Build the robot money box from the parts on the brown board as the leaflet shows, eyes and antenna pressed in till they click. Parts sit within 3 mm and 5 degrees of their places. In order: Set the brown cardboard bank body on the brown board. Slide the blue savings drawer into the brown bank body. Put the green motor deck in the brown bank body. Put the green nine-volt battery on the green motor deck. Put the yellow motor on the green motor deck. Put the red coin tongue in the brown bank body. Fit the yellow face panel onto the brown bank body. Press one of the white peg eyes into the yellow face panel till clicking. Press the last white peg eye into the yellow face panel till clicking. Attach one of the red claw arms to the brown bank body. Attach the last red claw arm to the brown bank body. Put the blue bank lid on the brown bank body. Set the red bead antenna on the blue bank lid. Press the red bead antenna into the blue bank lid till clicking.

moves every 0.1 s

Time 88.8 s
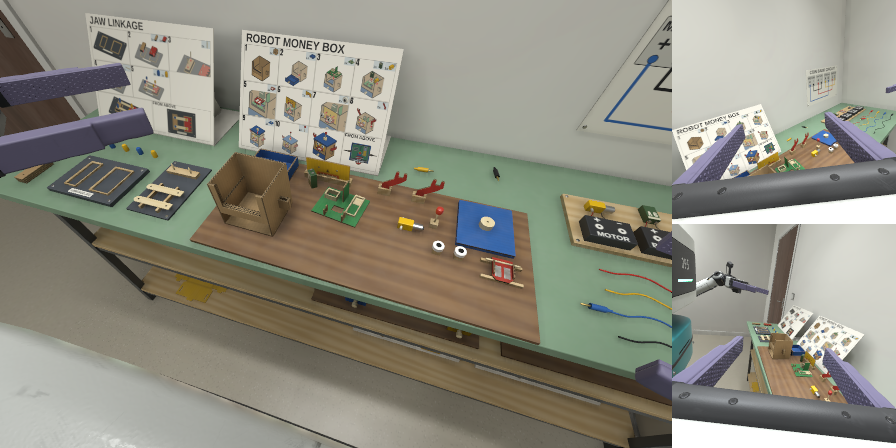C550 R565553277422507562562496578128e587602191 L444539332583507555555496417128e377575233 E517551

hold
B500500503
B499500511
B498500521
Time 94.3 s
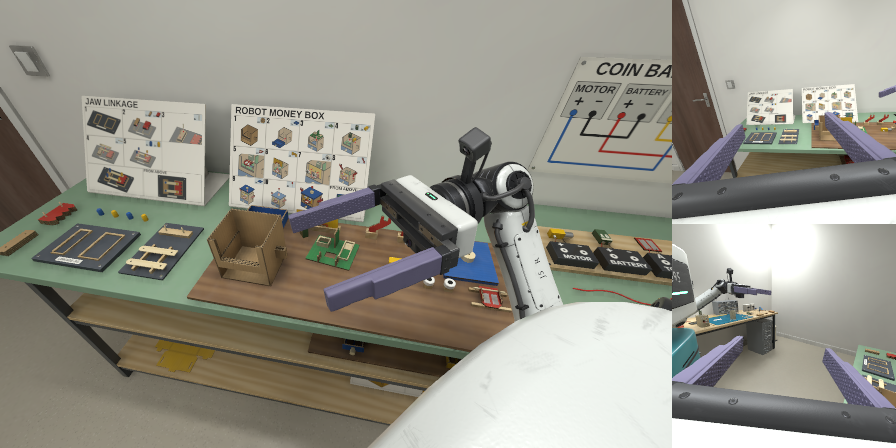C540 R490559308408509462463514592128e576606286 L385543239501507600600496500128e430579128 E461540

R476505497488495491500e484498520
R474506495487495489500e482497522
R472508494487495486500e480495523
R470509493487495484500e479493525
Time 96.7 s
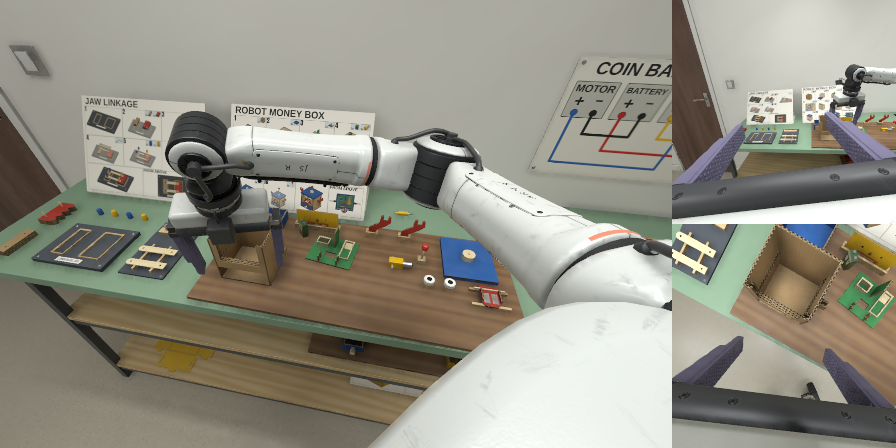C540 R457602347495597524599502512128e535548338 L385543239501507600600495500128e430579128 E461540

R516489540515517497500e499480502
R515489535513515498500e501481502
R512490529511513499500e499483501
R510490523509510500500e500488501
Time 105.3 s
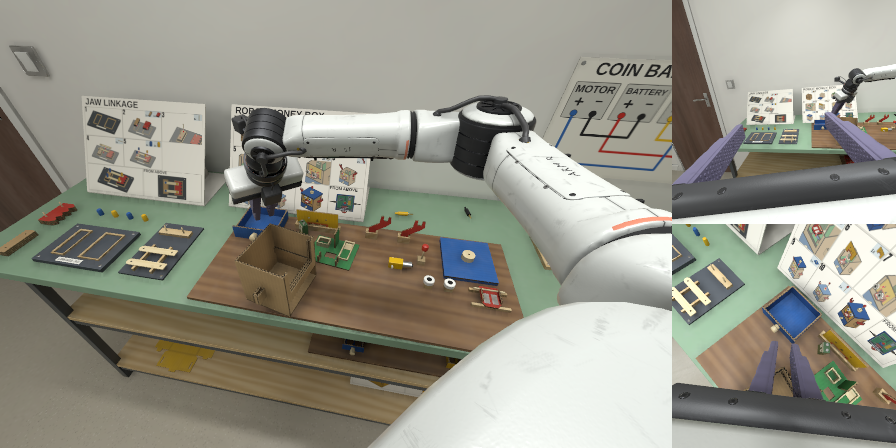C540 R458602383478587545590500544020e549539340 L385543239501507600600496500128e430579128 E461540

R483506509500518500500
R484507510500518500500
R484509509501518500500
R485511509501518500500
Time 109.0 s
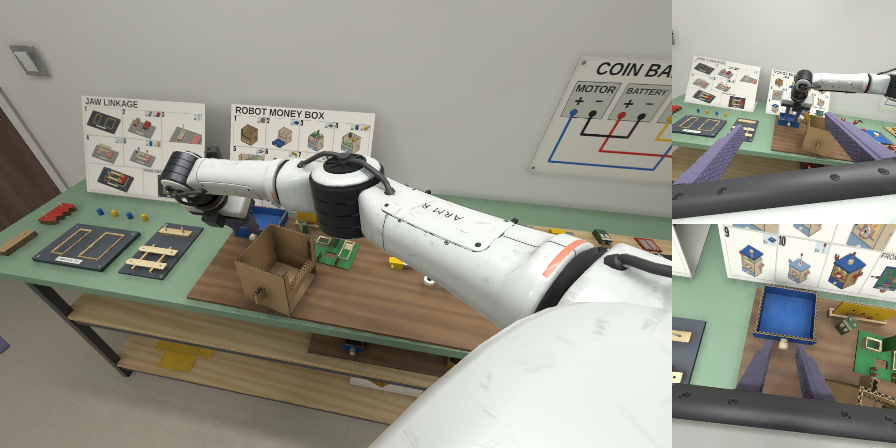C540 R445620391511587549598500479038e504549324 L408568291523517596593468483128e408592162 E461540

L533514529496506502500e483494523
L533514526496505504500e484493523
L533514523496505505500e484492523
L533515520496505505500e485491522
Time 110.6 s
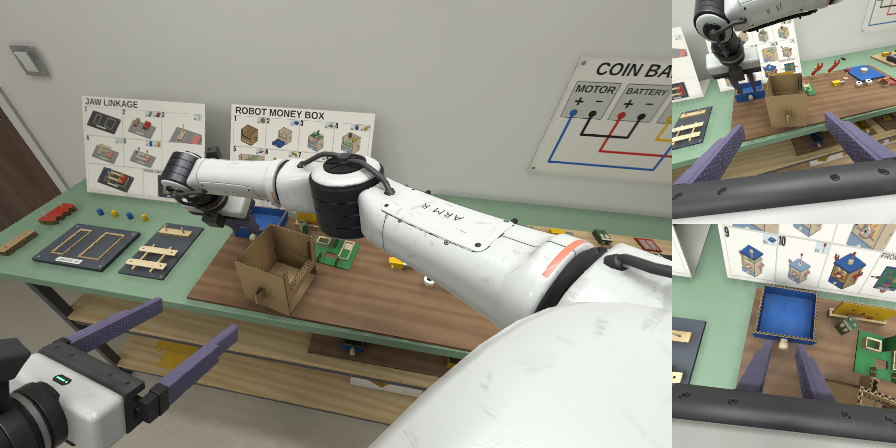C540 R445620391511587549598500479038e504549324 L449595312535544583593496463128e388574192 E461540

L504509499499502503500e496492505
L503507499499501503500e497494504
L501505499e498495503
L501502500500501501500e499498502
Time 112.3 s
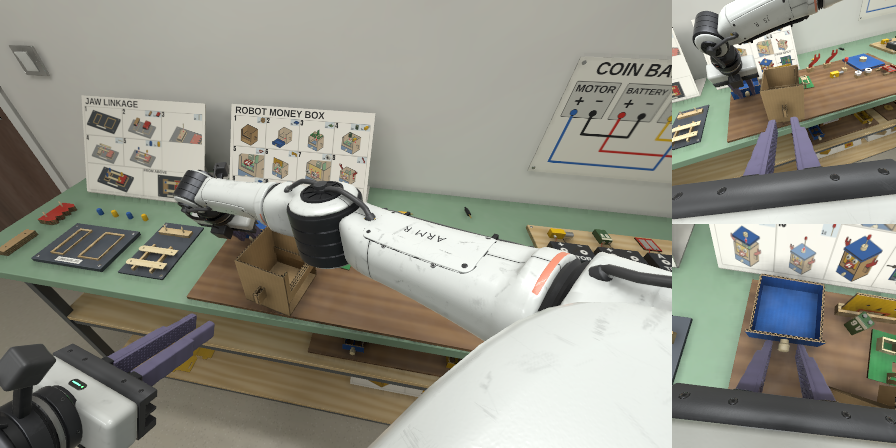C540 R446630394511587549598499479038e498554317 L450598312535546582592500461020e386571193 E461540

R500504501
hold
hold
R500500501500500500462
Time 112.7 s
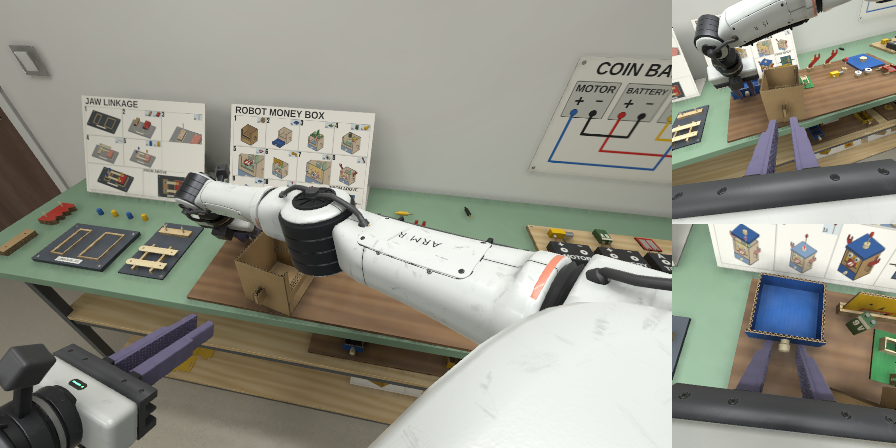C540 R446631394511587549598500479038e496555315 L450598312535546582592500461020e386571193 E461540

hold
hold
hold
hold
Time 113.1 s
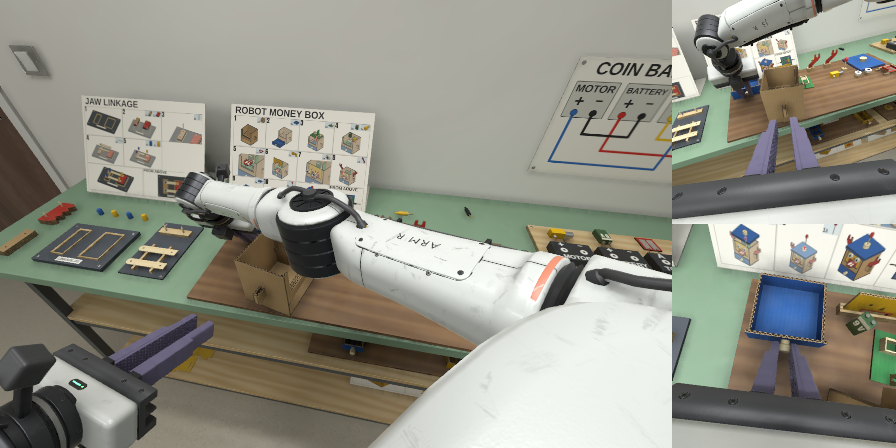C540 R446631394511587549598500479016e495555314 L450598312535546582592500461020e386571193 E461540

hold
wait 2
R500491500500499500500
R501482500500497500500
R507476501500495501500
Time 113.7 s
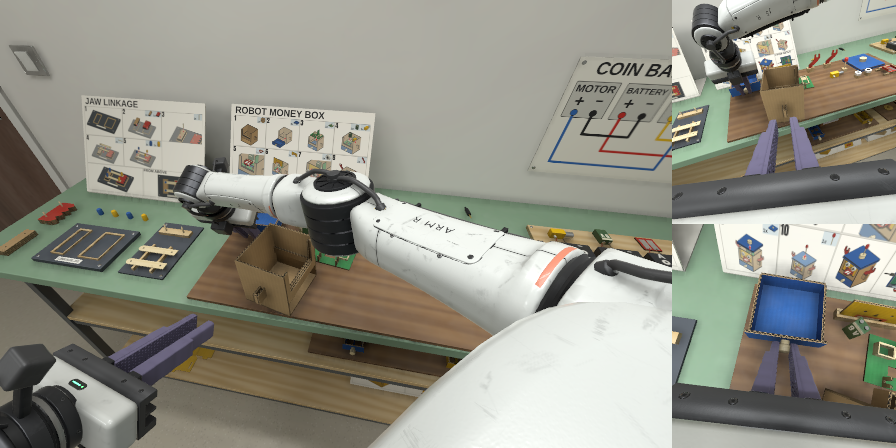C540 R446626394509586550599500483016e502553321 L450598312535546582592500461020e386571193 E461540

R511474499499493501500
R515472499499491500500
R523473498499489499500e548480525
R532474498499487500500
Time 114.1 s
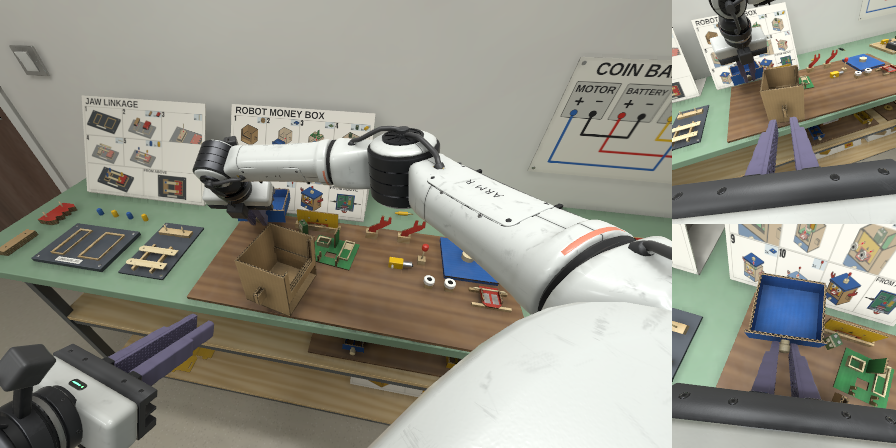C540 R455614393501586550600500498016e522546334 L450599312535546582592500461020e386571193 E461540

R540477496499485500500
R545480494499484500500
R548484493499484499500
R549488492500485499500
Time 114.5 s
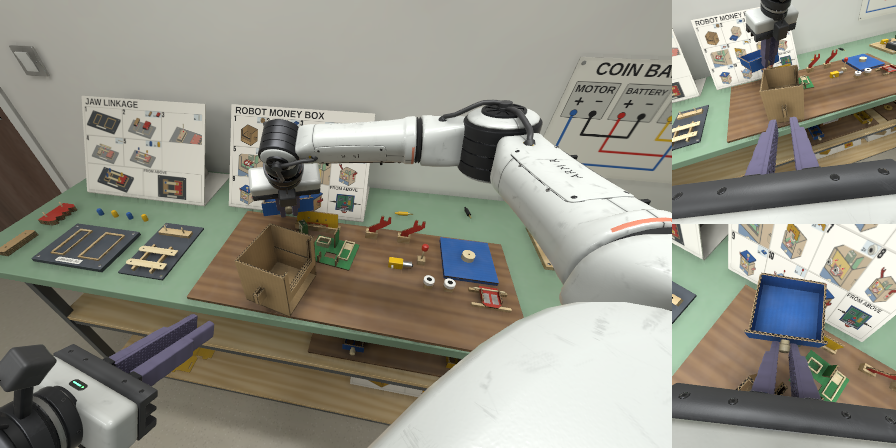C540 R475606390489586549597500522016e552540340 L450599312535546582592500461020e386571193 E461540

R549491490500485500500
R549492489499484500500
R549494487499484499500
R549496485499484499500
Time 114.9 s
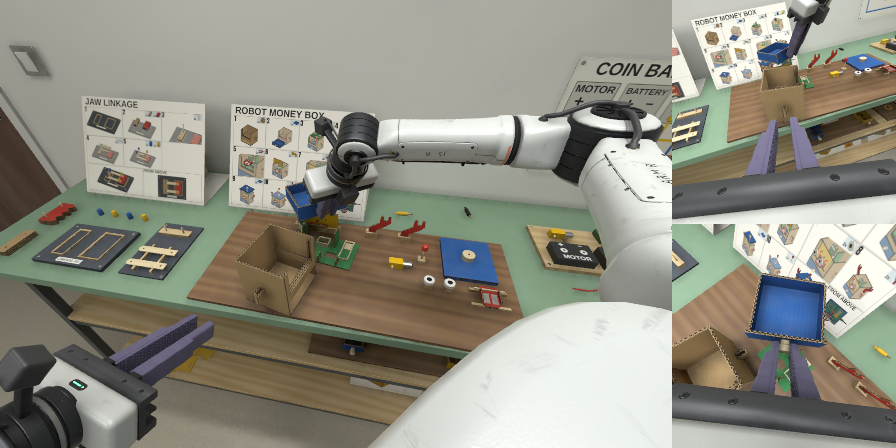C540 R497603385478587545589499545016e580538334 L450599312535546582592500461020e386571193 E461540

R548498482499484500500
R546500479499483500500
R544504474500482500500
R541507470500482500500
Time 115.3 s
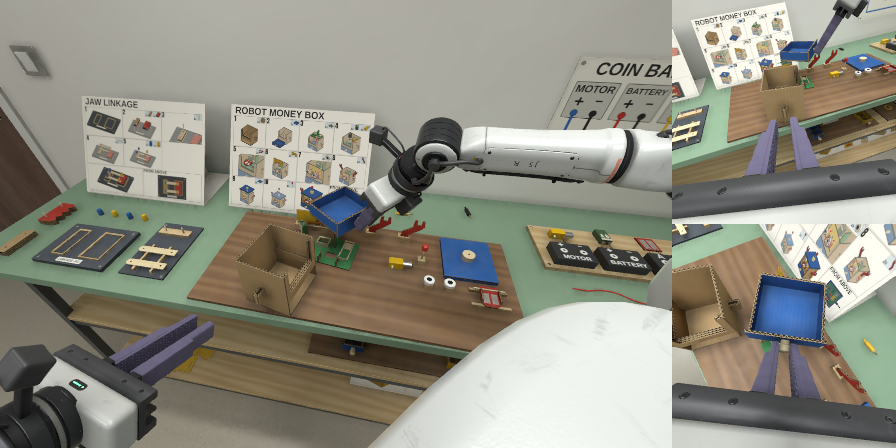C540 R517604374466586538574500567016e604537318 L450599312535546582592500461020e386571193 E461540

R533511464499482500500
R524517459499482500500e527498464
R511523456500484499500e518499474
R498527456500486499500e510500487
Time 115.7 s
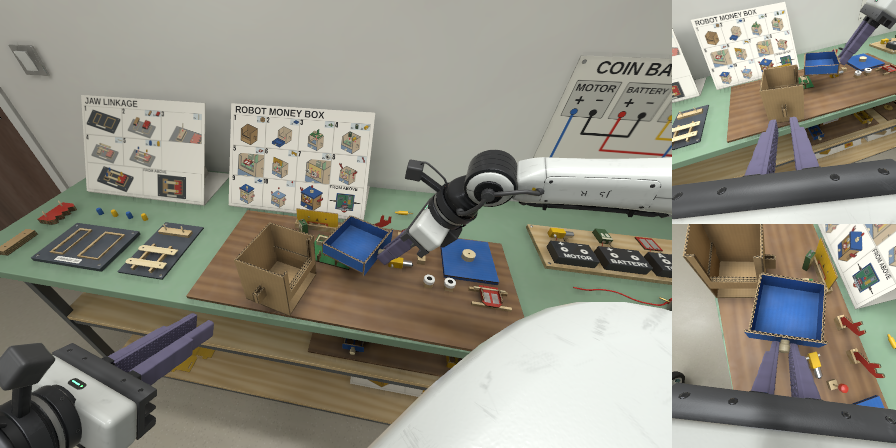C540 R525612355458587528554499584016e617536302 L450598312535546582592500461020e386571194 E461540

R488528460499489500500
R481529465499491500500
R480526473499493500500
R481521481500496500500
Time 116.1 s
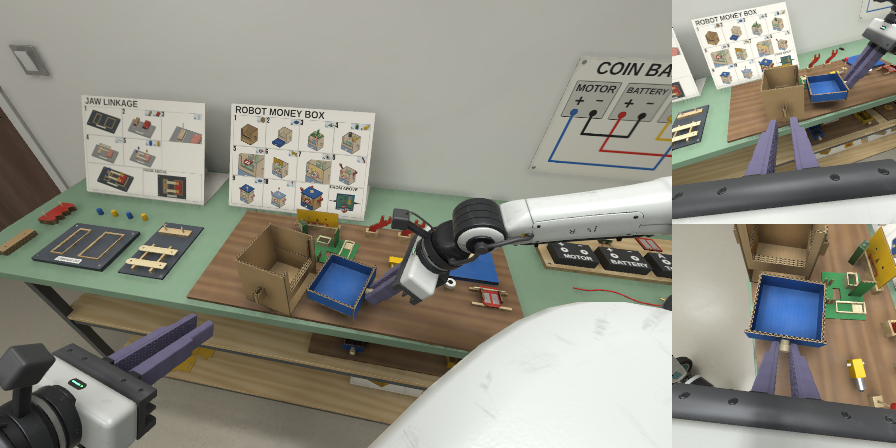C540 R518624341455587522543500590016e615536305 L450598312535546582592500461020e386571193 E461540

R485517488500497500500
R489514493500497500500
R494509497
hold
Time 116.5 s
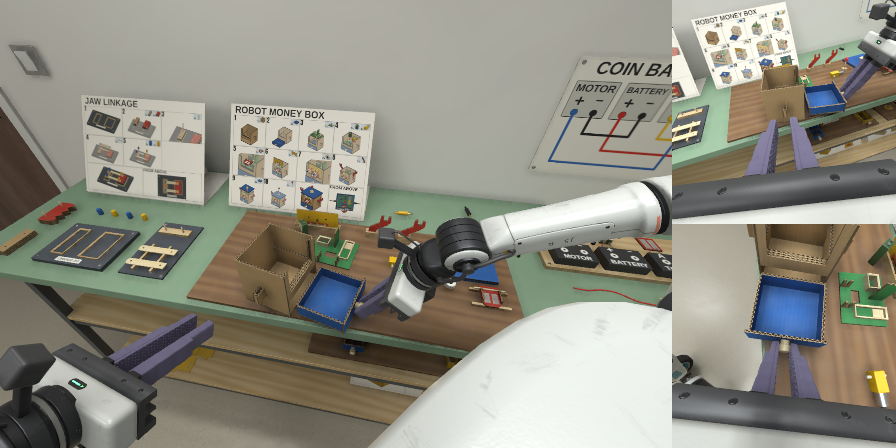C540 R513629339455587520541500591016e610538311 L450598312535546582592500461020e386571193 E461540

R500500500
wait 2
R498500501
R495501502
R492501503
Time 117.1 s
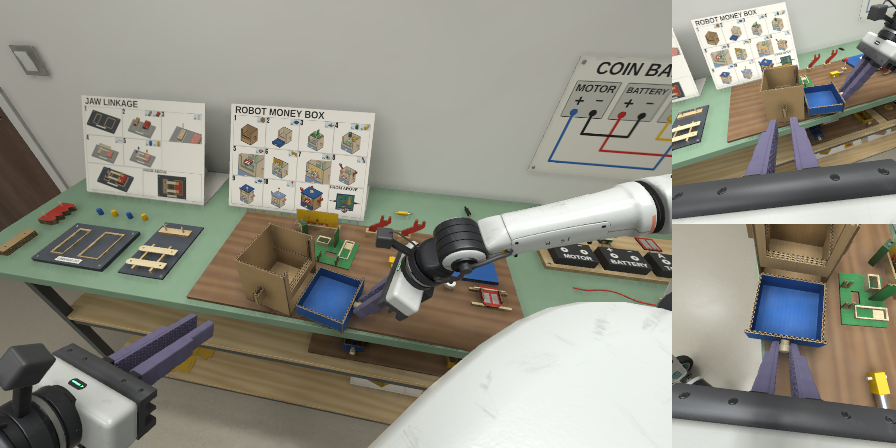C540 R512629339455587520541500591016e609539312 L450598312535546582592500461020e386571194 E461540

R490501504
R488501505
R485500507
R482500508
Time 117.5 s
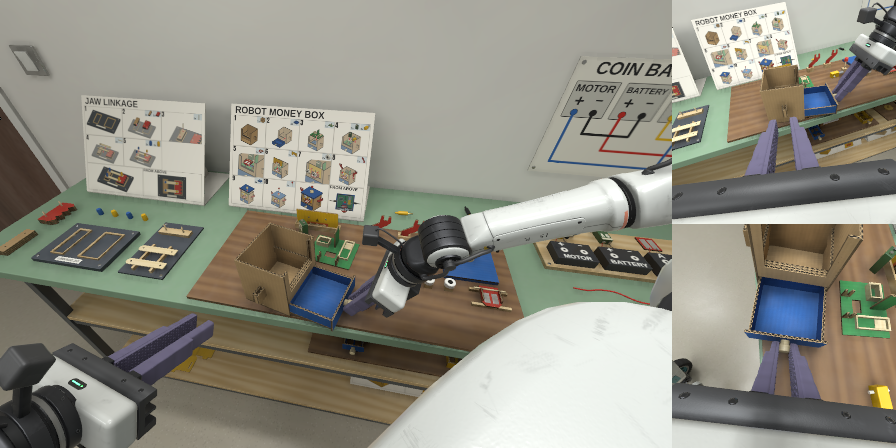C540 R507630341455587520541500591016e605540317 L450598312535546582592500461020e386571194 E461540

R480500509
R479500509e480501517
R479500510500500500500
R479500510
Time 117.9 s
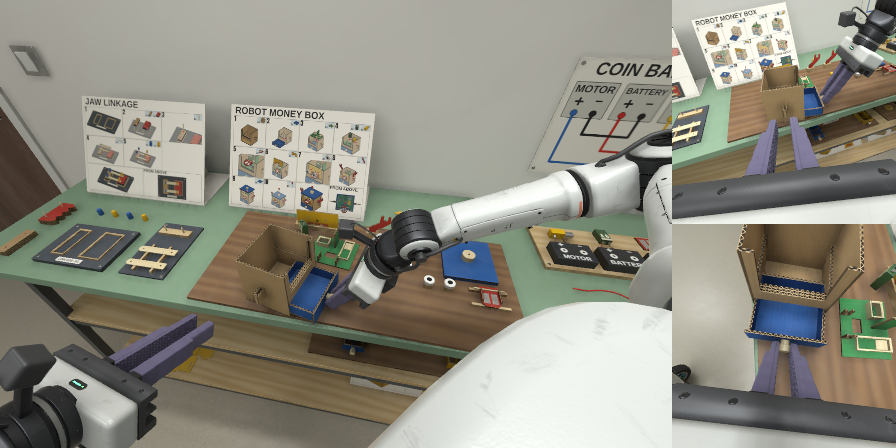C540 R498630346455587520541500591016e596541325 L450599312535546582592500461020e386571193 E461540

R480500508
R482500507
R484500507
R487500506
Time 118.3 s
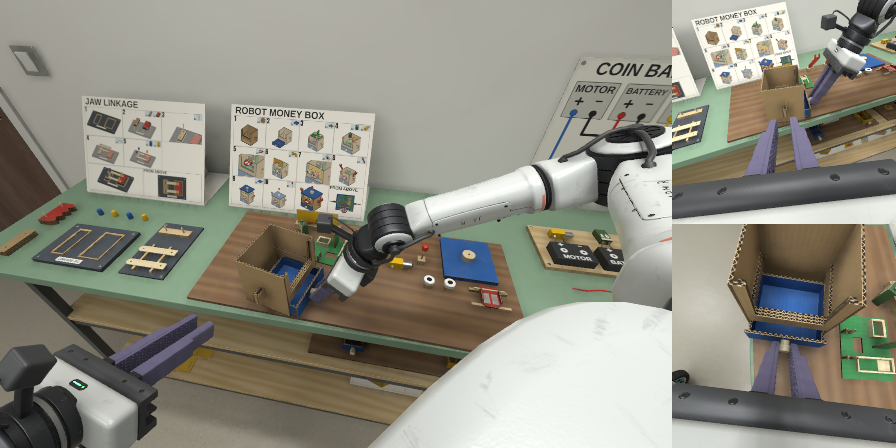C540 R489630349455587520541500591016e589543329 L450599312535546582592500461020e386571193 E461540

R491500504
R494500503
R496500502
R498500501
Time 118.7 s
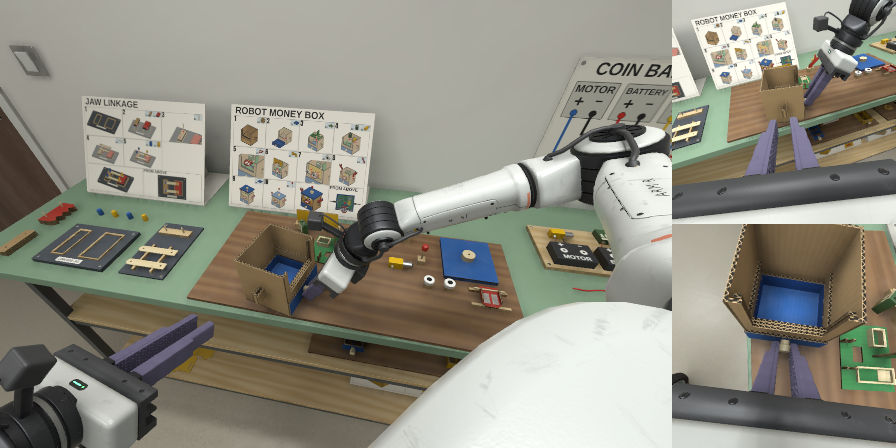C540 R486630351455587520541500591016e586543331 L450599312535546582592500461020e386571193 E461540

hold
R500501500
hold
hold
R500500500500500500511
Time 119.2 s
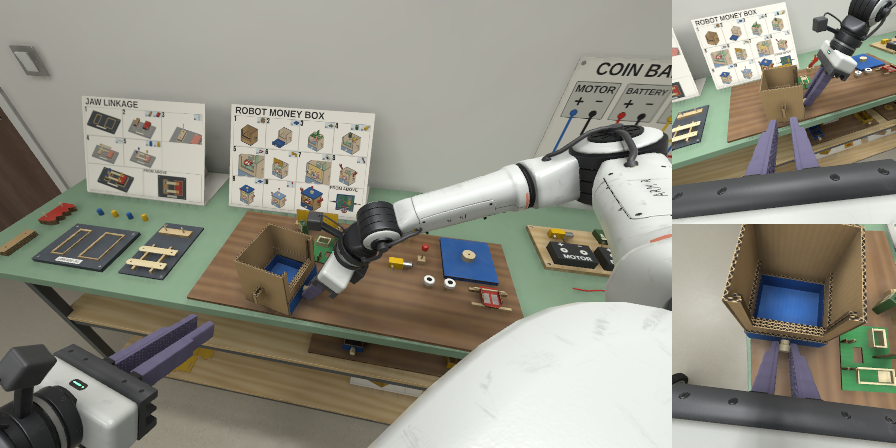C540 R486631351455587520541500591016e586543331 L450599312535546582592500461020e386571193 E461540

hold
hold
hold
hold
hold
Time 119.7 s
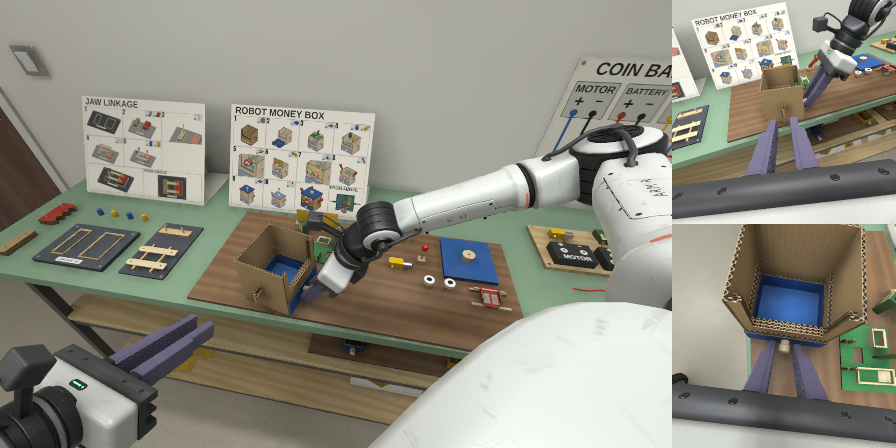C540 R486631351455587520541500591027e586543331 L450599312535546582592500461020e386571193 E461540

R504493498
R508487498500501500500
R511486503500506500500
R513488509500511500500
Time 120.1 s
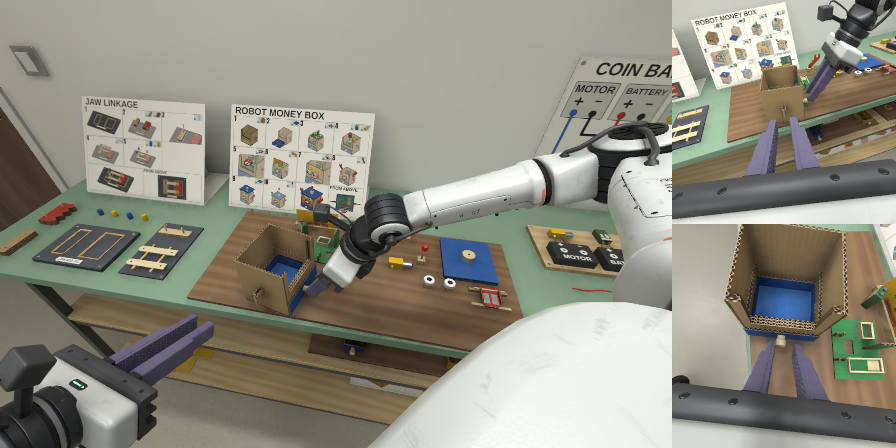C540 R490625351456587523546500589027e589542329 L450599312535546582592500461020e386571193 E461540

R516493517500515500500
R518497523500517500500
R516499524500517500500
R515500523500518500500
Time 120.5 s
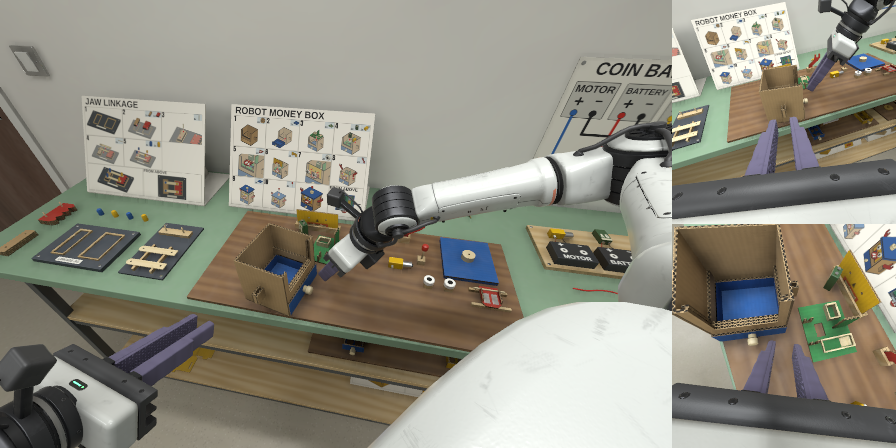C540 R497624361463587533567500574027e592542327 L450599312535546582592500461020e386571193 E461540

R512500521500518500500
R509498519500517500500e494498504
R507497518500517500500e490497506
R505495516501518500500
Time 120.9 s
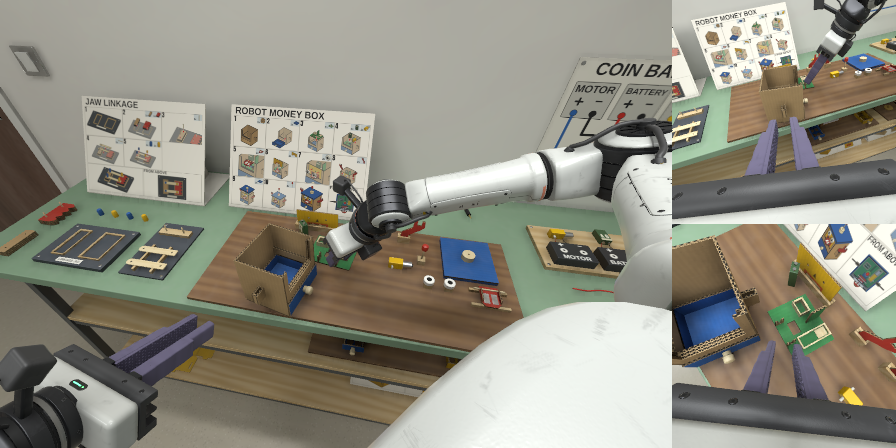C540 R501623369474587542585500553027e590541329 L450599312535546582592500461020e386571193 E461540

R503494514501518499500
R501493514500517499500
R500492514500517500500
R499491514500518500506
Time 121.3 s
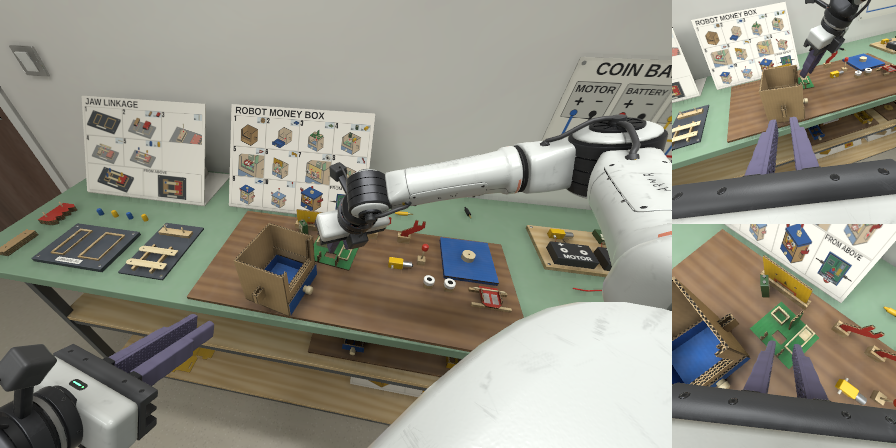C540 R502620376486587548596500528027e584541332 L450599312535546582592500461020e386571193 E461540

R498491514500518500500
R497491515501517500500
R498492516501517500500
R498493516500517500500
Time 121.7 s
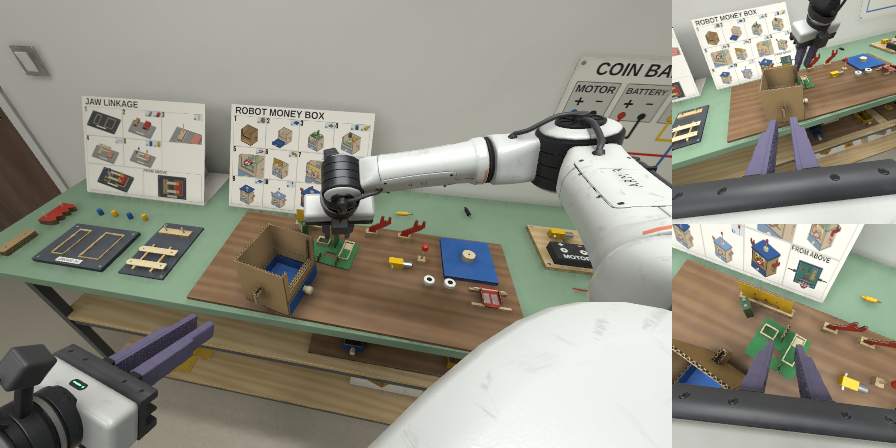C540 R501616383500587550600500501033e575542336 L450599312534546582592500461020e386571193 E461540

R498494515500517500500
R498496514500517500500
R498499512500516500500e478498505
R500502509501515499500
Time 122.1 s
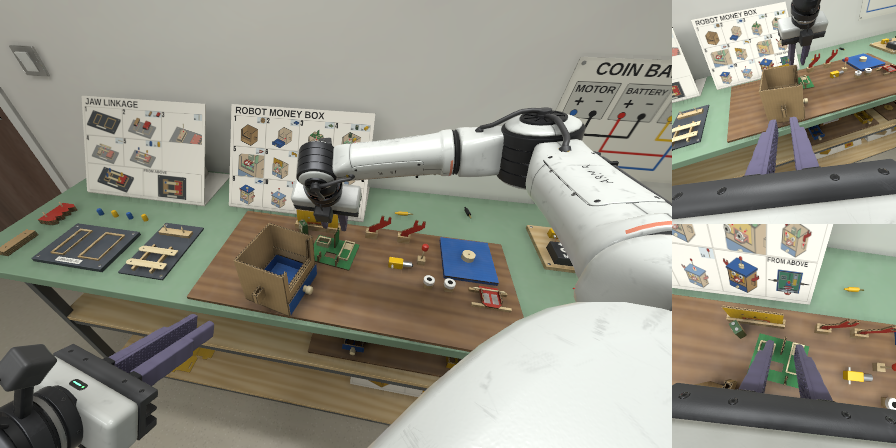C540 R500615388512587548597500475033e565542339 L450599312534546582592500461020e386571193 E461540

R500503505501511499500
R500504502500507500500
R501503501
hold
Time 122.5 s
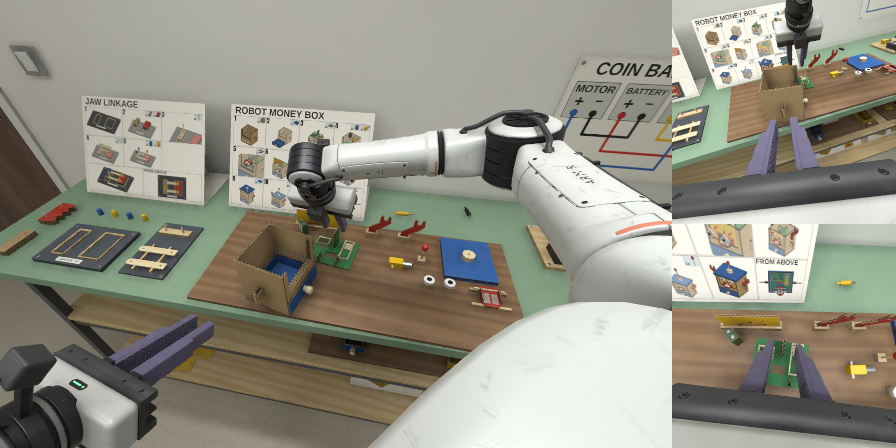C540 R500616389517587547594500466033e560542339 L450599312535546582592500461020e386571193 E461540

hold
hold
R500506501
R501513503
R501517504
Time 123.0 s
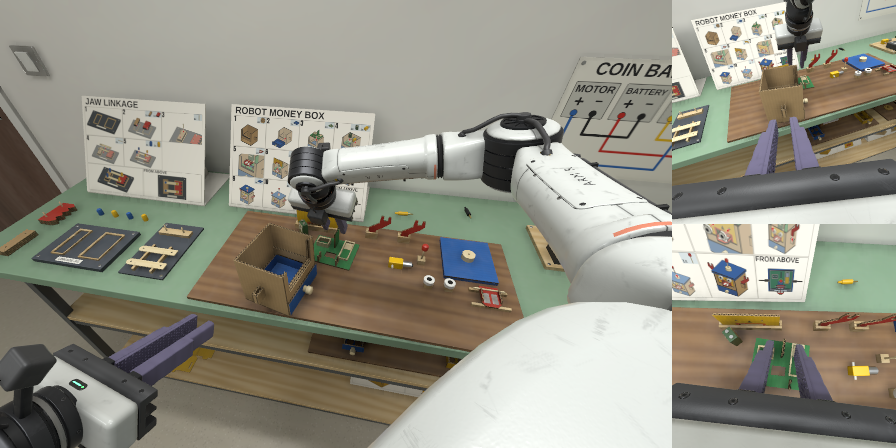C540 R501619390517587547594500466033e560544339 L450599312535546582592500461020e386571193 E461540

R501517504
R501514503
R501511502
R501508501
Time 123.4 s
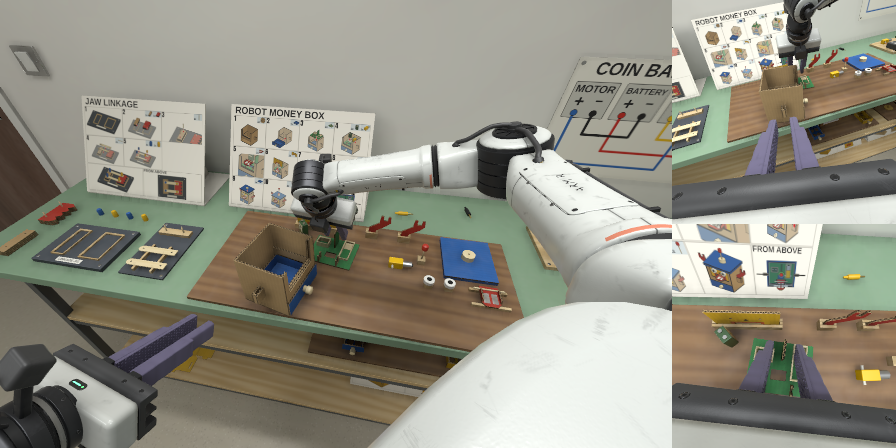C540 R501625391517587547594500466033e559546339 L450599312535546582592500461020e386571193 E461540

R500506502
R500505502
R500504501
R500502500
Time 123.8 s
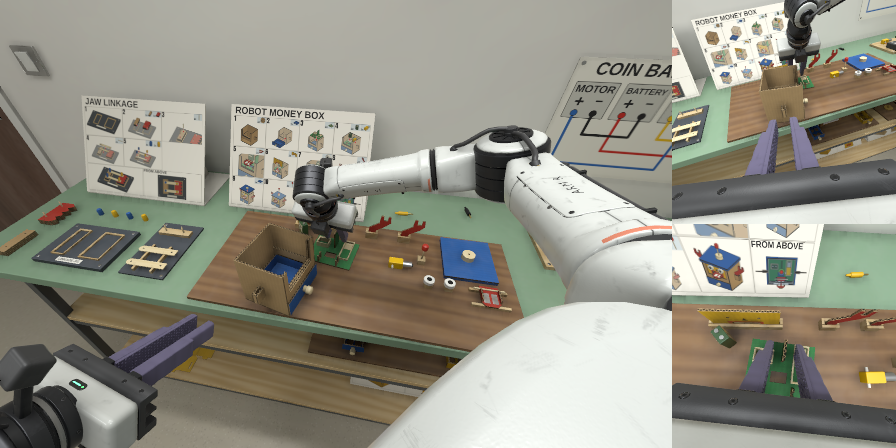C540 R501628392517587547594500466033e558547339 L450599312535546582592500461020e386571193 E461540

hold
R500500500500500500466
hold
hold
hold
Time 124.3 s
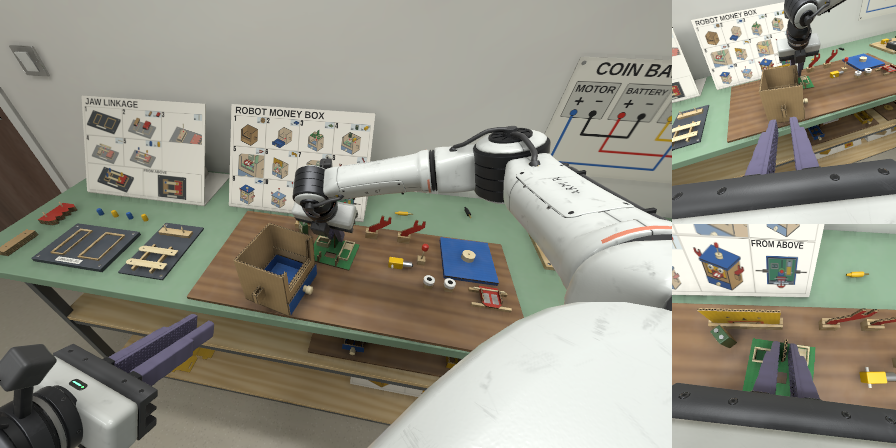C540 R501628392517587547594500466005e558547339 L450599312535546582592500461020e386571193 E461540

hold
hold
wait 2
R500491500
R500481500500498500500
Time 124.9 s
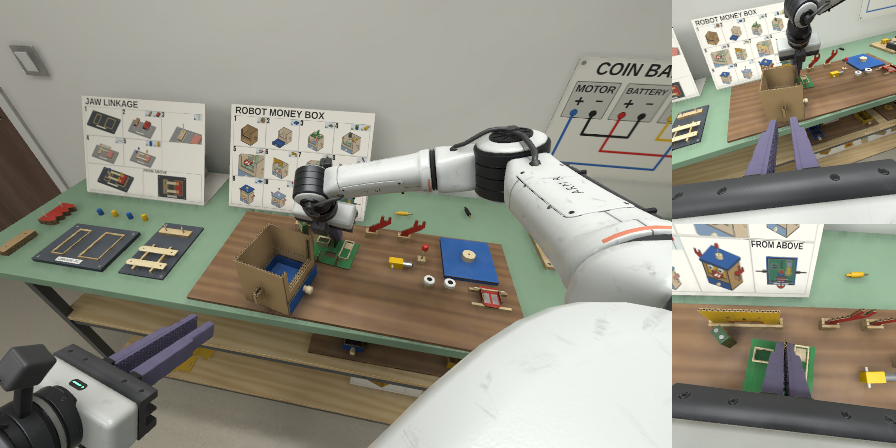C540 R501626392517587547594500466003e559547339 L450599312535546582592500461020e386571193 E461540

R499469501500496500500
R498461503500494500500
R496456506500490501500
R493456508499486501500e513480499
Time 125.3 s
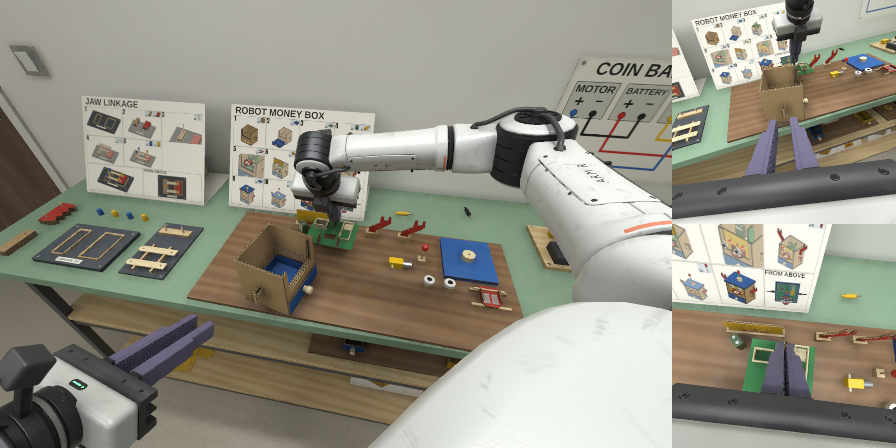C540 R500610393511587549597501477003e564541339 L450599312535546582592500461020e386571193 E461540

R490465509499483500500
R487476508500482500500
R484485506500482501500
R482489502500482502500
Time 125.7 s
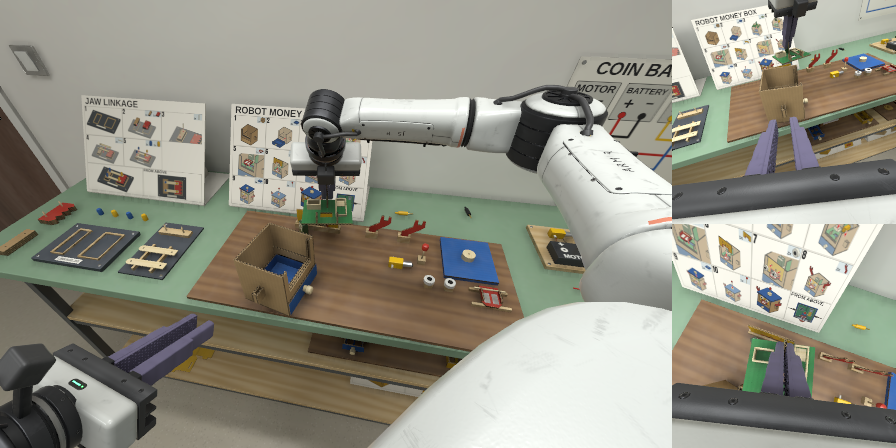C540 R494598397497587549600501504003e567535338 L450598312535546582592500461020e386571193 E461540

R480492498500482501500
R479494493500482501500
R478494489499482501500
R478494485499482501500
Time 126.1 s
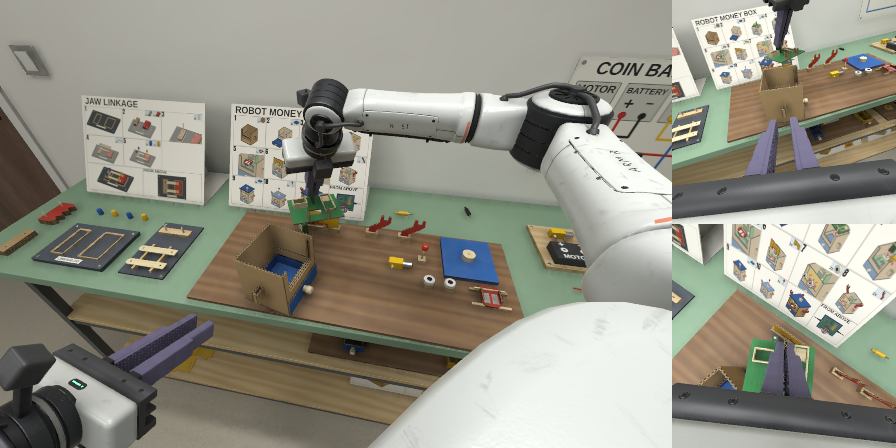C540 R485595394483587546595503531003e568535338 L450598312535546582592500461020e386571193 E461540

R477494481500482501500
R477494477500482501500
R477493474499481501500
R478493472499481501500e499495500
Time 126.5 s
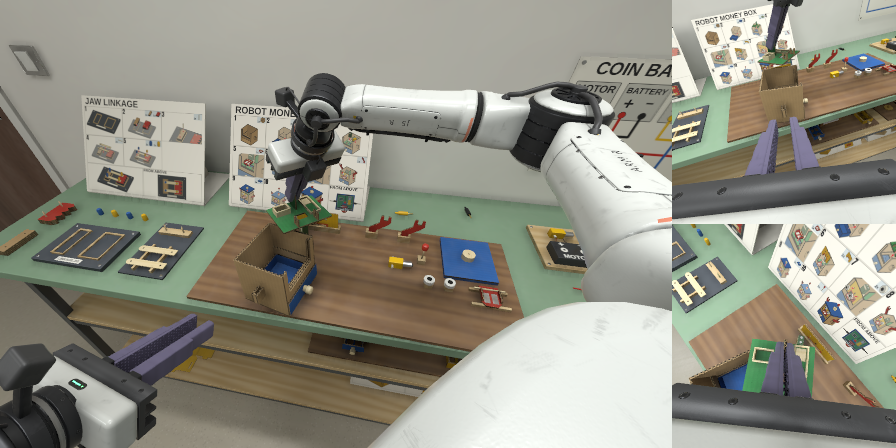C540 R475592384469587538582504557003e568535338 L450598312535546582592500461020e386571193 E461540

R480494470499482502500
R481496468499482501500
R483499469499482501500
R485502470499482501500
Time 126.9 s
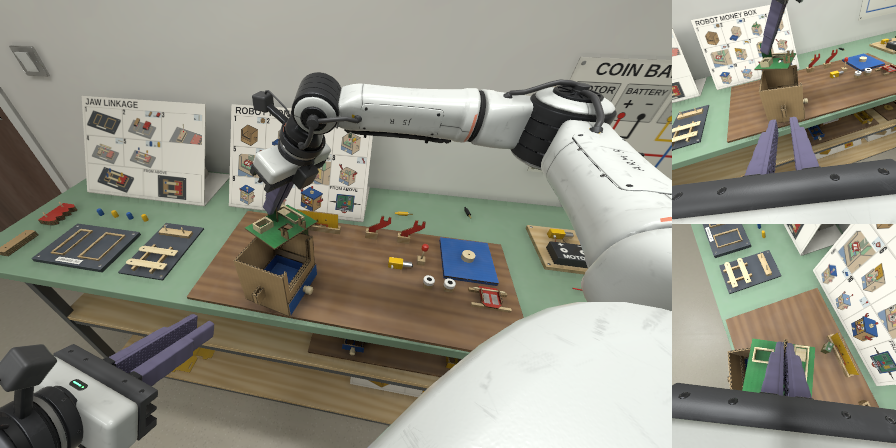C540 R466590371459587527563506578003e568535338 L450599312535546582592500461020e386571193 E461540

R489505474499483501500
R492507479499484501500
R495508487500488501500
R498508494500493500500
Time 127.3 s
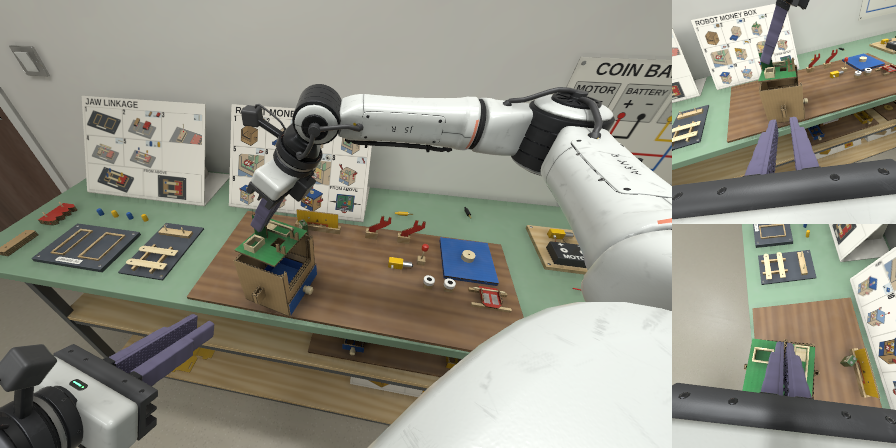C540 R462593361452586517543507590003e569537338 L450599312535546582592500461020e386571193 E461540

R500505498500497500500
R500501500
hold
hold
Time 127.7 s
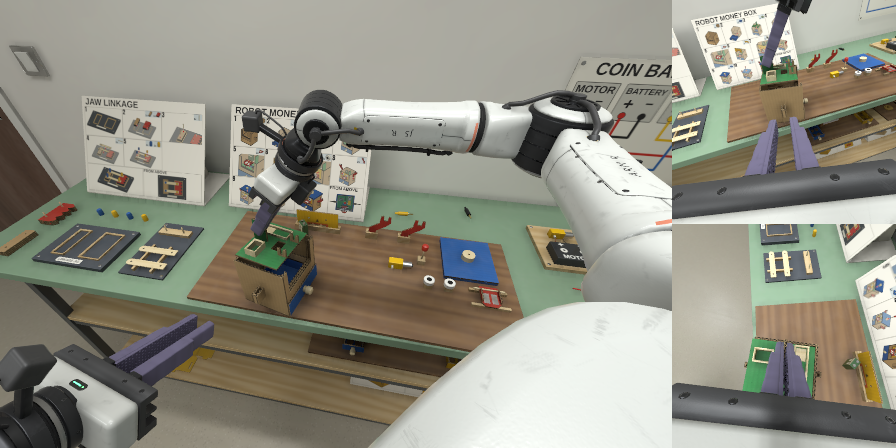C540 R462594361452586515541507591003e569537338 L450599312535546582592500461020e386571193 E461540

R500502501499500500500
R500504501
R500506500
R500507500
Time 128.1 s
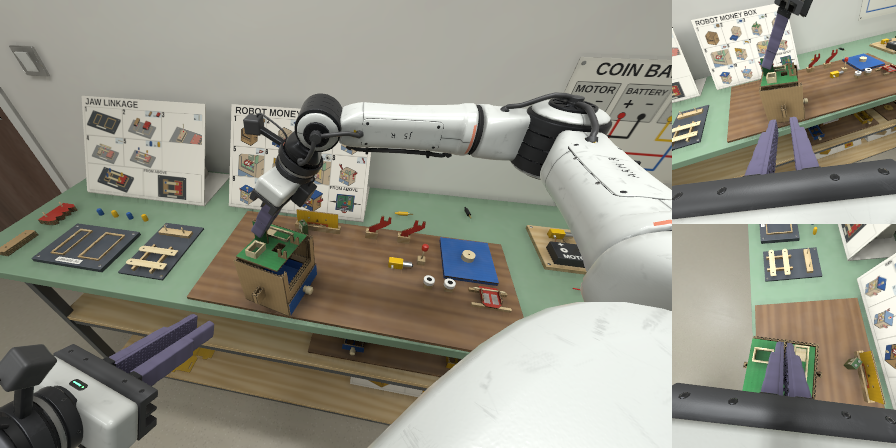C540 R462596361452586514541507591003e569538338 L450599312535546582592500461020e386571193 E461540

R501505502
R502502503
R501502502503500498500
R499503500506500497500
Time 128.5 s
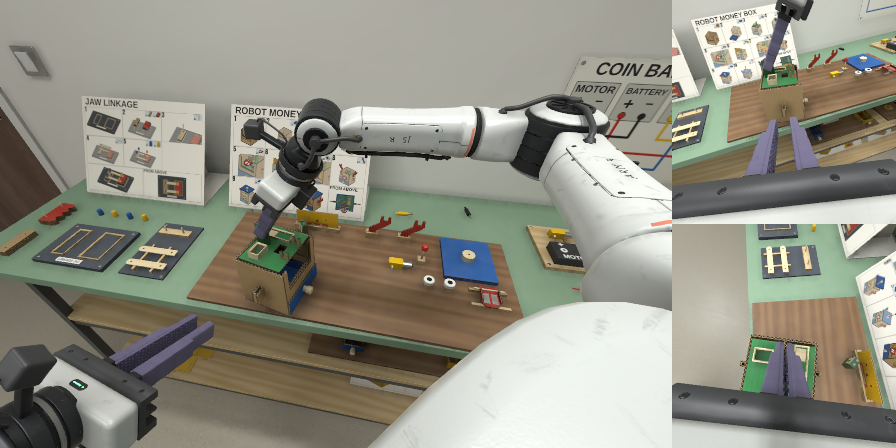C540 R462598362453587517541504591003e568538338 L450599312535546582592500461020e386571193 E461540

R497503499505500498500
R496502500
R497505501
R499508501
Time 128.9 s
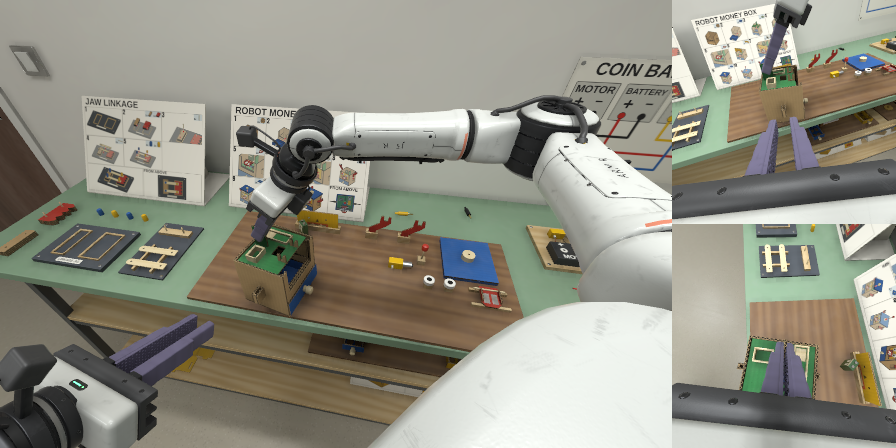C540 R461600362454587520541501591003e566538338 L450599312535546582592500461020e386571193 E461540

R500505500
hold
hold
R500507500
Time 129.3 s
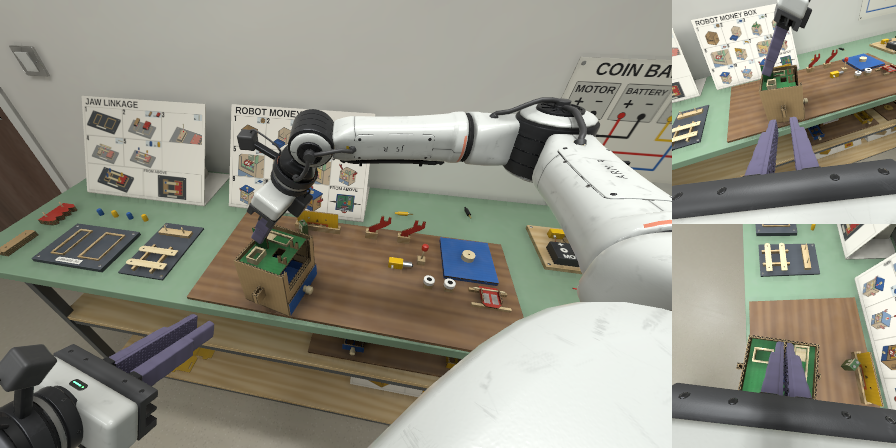C540 R461601362454587520541501591003e566539338 L450599312535546582592500461020e386571193 E461540

R500514500
R501518500e499504500
R500519500e500502500
R500517500e498506500
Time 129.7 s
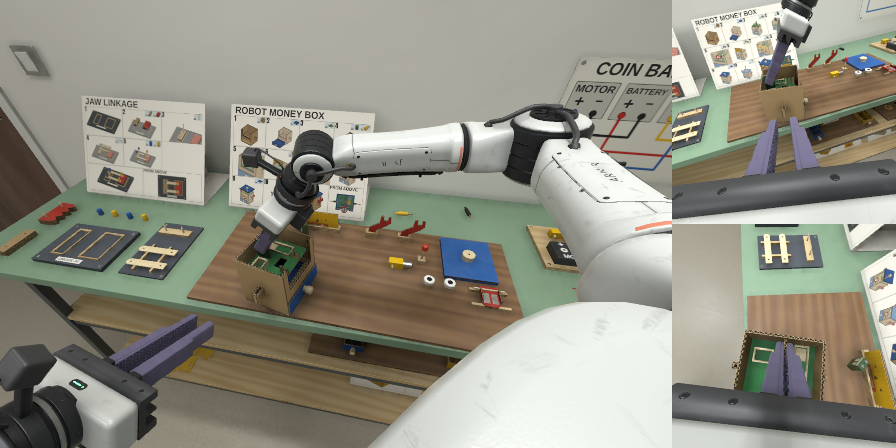C540 R461609362454587520541501591003e566540338 L450599312535546582592500461020e386571193 E461540

R500515500e498506500
R500512499
R500508499
hold
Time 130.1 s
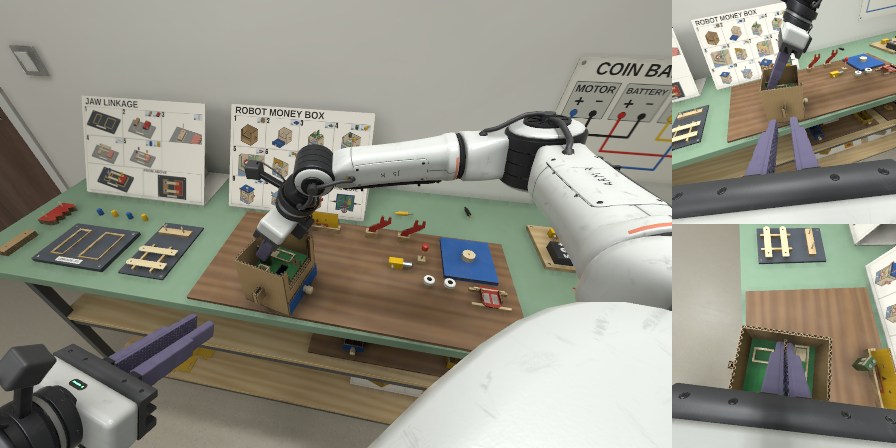C540 R461613362454587520541501591003e566543338 L450599312535546582592500461020e386571193 E461540

R500501500
hold
hold
R500500500500500500514
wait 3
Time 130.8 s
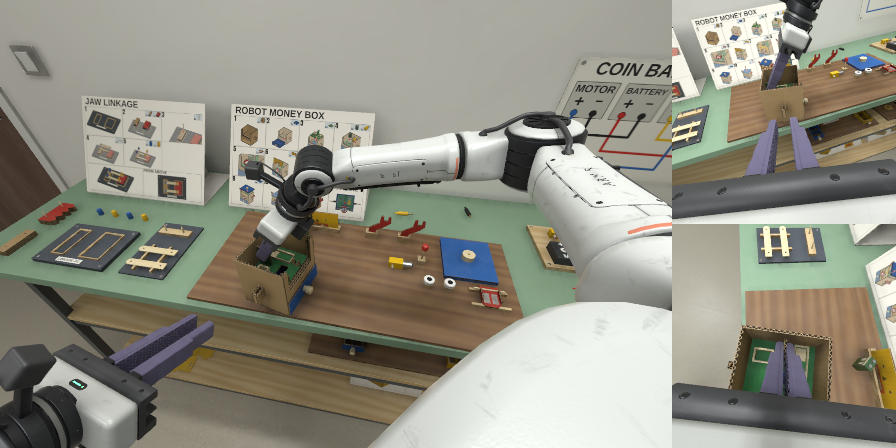C540 R461613362454587520541501591013e566543338 L450599312535546582592500461020e386571193 E461540

hold
hold
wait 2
R501493500
R503485499
